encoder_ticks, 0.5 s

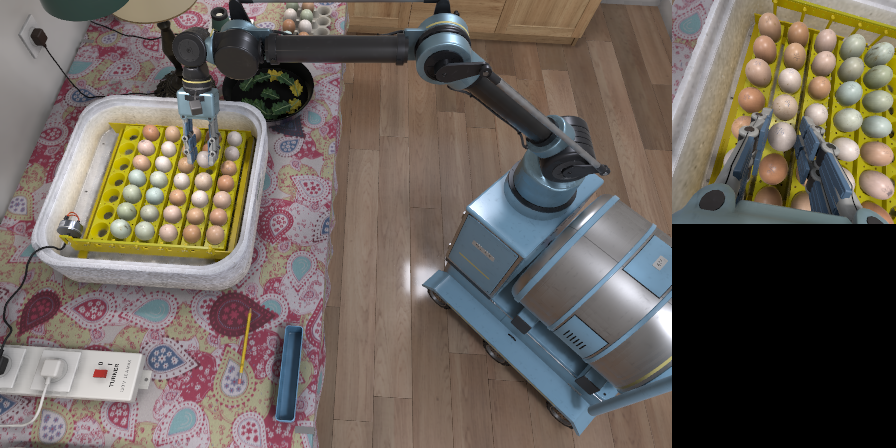R joints -45 51 93 30 89 91, 825 754 131, -35 37 -86, 72 69 1, 38. Camera 65 1012 1117, 35 -33 -88, -66 -75 2
1533,2629,3107,2394,3055,3081,38

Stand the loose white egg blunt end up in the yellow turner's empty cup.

1533,2642,3138,2394,3062,3070,37
